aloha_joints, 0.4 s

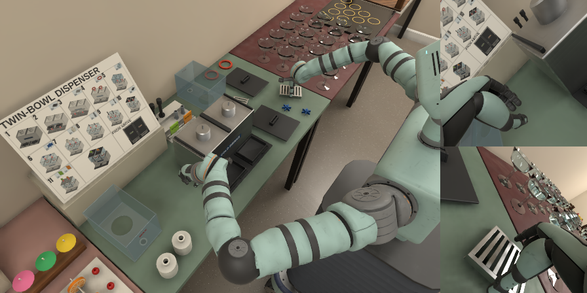R joints 76 59 -97 75 75 -76 133, 583 -403 825, 0 0 -100, 51 -86 0, 57, tips 13 -8 104, 13 86 105, 5 37 62. L joints 62 77 -67 107 68 -65 81, 541 319 923, 0 1 -100, -100 -9 0, 15, tips 13 -25 105, 18 -53 105, 4 -53 105. Torso joints 259. Base. Camera 123 684 1807, 39 -48 -78, -77 -64 1
[1.088, 1.341, -1.165, 1.860, 1.195, -1.132, 1.414, 0.19, 0.013, -0.025, 0.105, 0.018, -0.053, 0.105, 0.004, -0.053, 0.105, 1.331, 1.027, -1.700, 1.313, 1.310, -1.320, 2.316, 0.71, 0.013, -0.008, 0.104, 0.013, 0.086, 0.105, 0.005, 0.037, 0.062, 0.259, 0.000, 0.000, 0.000]

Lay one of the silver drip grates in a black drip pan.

[1.088, 1.341, -1.165, 1.861, 1.195, -1.132, 1.414, 0.19, 0.013, -0.025, 0.105, 0.018, -0.053, 0.105, 0.004, -0.053, 0.105, 1.315, 1.012, -1.700, 1.295, 1.293, -1.304, 2.319, 0.71, 0.013, -0.008, 0.104, 0.013, 0.086, 0.105, 0.005, 0.037, 0.063, 0.259, 0.000, 0.000, 0.000]
